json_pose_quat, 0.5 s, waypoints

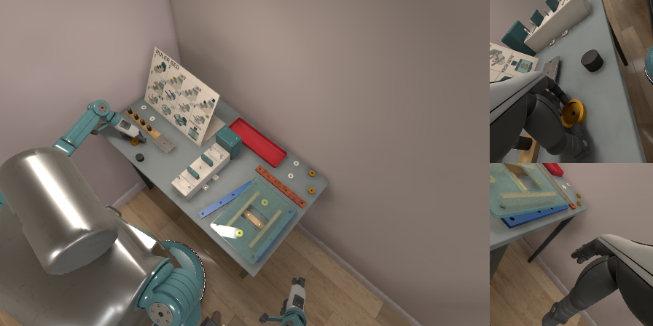R 223 -535 72, 0 0 -100, 100 0 0, 96, tips 15 -12 123, 21 106 124, 4 106 125. L 462 361 -4, 0 0 -100, -31 95 0, 23, tips 17 -20 106, 17 -73 107, 6 -43 70. Base. Camera 111 -334 1120, 41 16 -90, 49 -87 7
{"right": {"position": [0.223, -0.535, 0.072], "rotation": [0.000, -0.707, -0.707, 0.000], "gripper": 0.096, "thumb": [0.015, -0.012, 0.123], "index": [0.021, 0.106, 0.124], "middle": [0.004, 0.106, 0.125]}, "left": {"position": [0.462, 0.361, -0.004], "rotation": [0.002, 0.159, -0.987, 0.001], "gripper": 0.023, "thumb": [0.017, -0.020, 0.106], "index": [0.017, -0.073, 0.107], "middle": [0.006, -0.043, 0.070]}, "base": [0.000, 0.000, 0.000]}

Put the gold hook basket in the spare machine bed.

{"right": {"position": [0.224, -0.535, 0.073]}, "left": {"position": [0.465, 0.308, 0.037], "rotation": [0.002, 0.117, -0.993, -0.001], "gripper": 0.008, "thumb": [0.017, -0.026, 0.105], "index": [0.018, -0.066, 0.106], "middle": [0.006, -0.043, 0.065]}}
